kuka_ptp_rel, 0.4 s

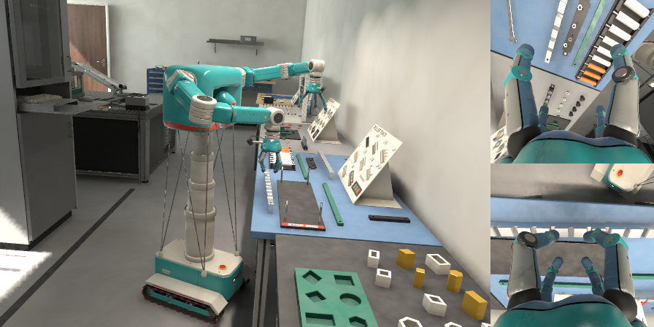R joints 60 56 -61 96 78 -87 -19, 477 -283 107, 0 0 -100, 36 93 0, 51, tips 0 -34 123, 31 0 123, 0 31 123, -31 0 123. L joints 80 72 -62 97 -81 98 -46, 472 337 296, 0 0 -100, 0 -100 0, 126, tips 0 73 123, 73 0 123, 0 -73 123, -73 0 123. Torso joints 483. Base. Camera 990 -1740 559, -38 88 -27, 91 41 6

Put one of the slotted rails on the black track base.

R: PTP_REL {A1 -0.27, A2 0.22, A3 -0.12, A4 -0.19, A5 -0.54, A6 0.43, A7 -0.22}
R: GRIP(39.0)
R: SET_thumb({thumb_x 0.0, thumb_y 5.5, thumb_z 0.8})
R: SET_index({index_x 4.0, index_y 0.0, index_z 2.2})
R: SET_middle({middle_x 0.0, middle_y 4.0, middle_z 2.2})
R: SET_ring({ring_x -4.1, ring_y 0.0, ring_z 2.1})
